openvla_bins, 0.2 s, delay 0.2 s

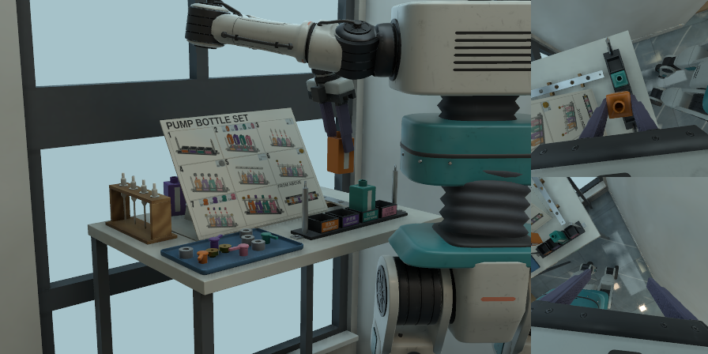R 605 -288 1572, 0 98 21, 100 -1 2, 128. L 183 -77 1644, 22 92 31, 50 17 -85, 47. Base. Camera 465, 0 -98 -21

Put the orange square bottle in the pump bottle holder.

128 128 128 128 128 128 255 128 128 128 128 128 128 74 122 128 141
